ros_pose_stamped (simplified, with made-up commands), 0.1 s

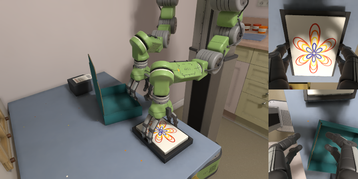R 433 75 99, 1 -7 -100, 99 12 0, 64, tips 18 -40 147, 18 40 147, -18 40 147, -18 -40 147. L 461 281 38, 0 0 -100, -99 -14 0, 123, tips 18 72 146, 18 -67 147, -18 -67 147, -18 72 146. Base. Camera 770 710 544, -37 -78 -51, -89 46 -6
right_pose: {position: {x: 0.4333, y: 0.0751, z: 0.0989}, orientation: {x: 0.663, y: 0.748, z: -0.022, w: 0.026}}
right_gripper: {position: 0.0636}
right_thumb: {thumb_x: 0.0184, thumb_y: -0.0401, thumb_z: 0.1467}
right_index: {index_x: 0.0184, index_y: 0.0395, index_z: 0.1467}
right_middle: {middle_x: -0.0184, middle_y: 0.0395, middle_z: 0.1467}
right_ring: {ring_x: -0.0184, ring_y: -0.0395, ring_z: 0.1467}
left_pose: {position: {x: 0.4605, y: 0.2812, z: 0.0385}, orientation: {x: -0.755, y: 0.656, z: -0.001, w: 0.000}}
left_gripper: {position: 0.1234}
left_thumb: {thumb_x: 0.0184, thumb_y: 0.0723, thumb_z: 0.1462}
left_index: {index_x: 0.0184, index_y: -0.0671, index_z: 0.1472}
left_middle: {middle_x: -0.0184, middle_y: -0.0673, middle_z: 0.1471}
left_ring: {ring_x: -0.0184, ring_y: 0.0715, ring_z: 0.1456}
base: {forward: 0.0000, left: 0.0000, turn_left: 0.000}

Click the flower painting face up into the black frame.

right_pose: {position: {x: 0.4332, y: 0.0752, z: 0.0989}, orientation: {x: 0.663, y: 0.748, z: -0.022, w: 0.026}}
right_gripper: {position: 0.0640}
right_thumb: {thumb_x: 0.0184, thumb_y: -0.0400, thumb_z: 0.1469}
right_index: {index_x: 0.0184, index_y: 0.0399, index_z: 0.1463}
right_middle: {middle_x: -0.0184, middle_y: 0.0399, middle_z: 0.1463}
right_ring: {ring_x: -0.0184, ring_y: -0.0400, ring_z: 0.1463}
left_pose: {position: {x: 0.4605, y: 0.2813, z: 0.0384}, orientation: {x: -0.754, y: 0.656, z: -0.001, w: 0.000}}
left_gripper: {position: 0.1250}
left_thumb: {thumb_x: 0.0184, thumb_y: 0.0743, thumb_z: 0.1462}
left_index: {index_x: 0.0184, index_y: -0.0673, index_z: 0.1475}
left_middle: {middle_x: -0.0184, middle_y: -0.0675, middle_z: 0.1474}
left_ring: {ring_x: -0.0184, ring_y: 0.0735, ring_z: 0.1456}
base: {forward: -0.0001, left: -0.0002, turn_left: 0.000}
